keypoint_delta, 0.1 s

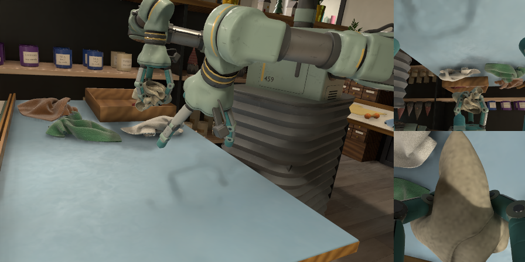R -112 170 865, 1 100 0, 37 0 -93, 35, tips 0 -28 147, 22 12 147, -21 12 146. L 11 168 607, -19 77 61, -71 32 -63, 142, tips 0 82 147, 71 -41 147, -71 -41 147. Base. Camera 320, 3 28 96, 99 -10 0

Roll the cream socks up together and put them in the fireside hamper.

R500500500501500496497500505t500501500i499500500m501499500 L500500500 B498492493
